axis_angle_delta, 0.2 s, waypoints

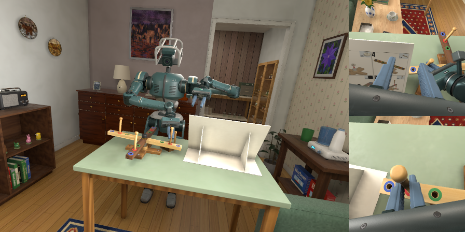R 536 145 897, 67 22 -71, 35 -94 4, 11. L 466 274 1092, 74 -19 -64, -25 -97 0, 42. Base. Camera 1491 283 1264, -96 -13 -24, -16 98 9

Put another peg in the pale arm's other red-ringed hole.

right position: 0.0 0.0 -0.6; rotation: -0.26 0.86 0.44 0.1; gripper: 0.0
left position: 0.0 0.0 0.0
base: 0.0 0.0 0.0
